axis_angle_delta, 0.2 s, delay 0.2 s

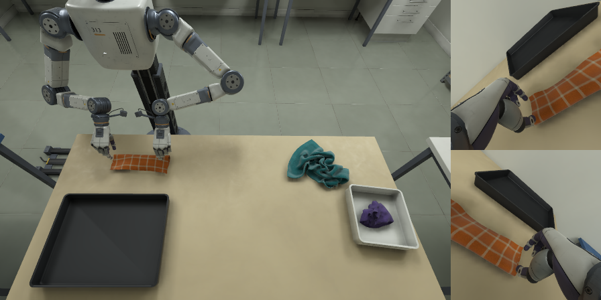R 431 -73 73, 10 0 -100, 100 -2 10, 23, tips 15 21 124, 16 73 125, 6 43 75, -10 40 66, -22 39 59. L 434 163 73, 9 0 -100, -100 2 -9, 23, tips 15 -21 125, 15 -73 125, 6 -44 74, -10 -40 66, -21 -39 60. Base. Camera 1000 444 992, -54 1 -84, 0 100 2

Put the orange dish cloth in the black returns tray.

right position: -0.6 0.0 0.0; rotation: -0.17 0.98 0.02 1.6; gripper: 2.3; thumb: 0.0 0.0 0.0; index: 0.0 0.0 0.0; middle: 0.0 0.0 0.0; ring: 0.0 0.0 0.0; little: 0.0 0.0 0.0
left position: -0.6 -0.1 0.0; rotation: -0.01 0.99 -0.15 1.6; gripper: 2.3; thumb: 0.0 0.0 0.0; index: 0.0 0.0 0.0; middle: 0.0 0.0 0.0; ring: 0.0 0.0 0.0; little: 0.0 0.0 -0.1
base: 0.0 0.0 0.0
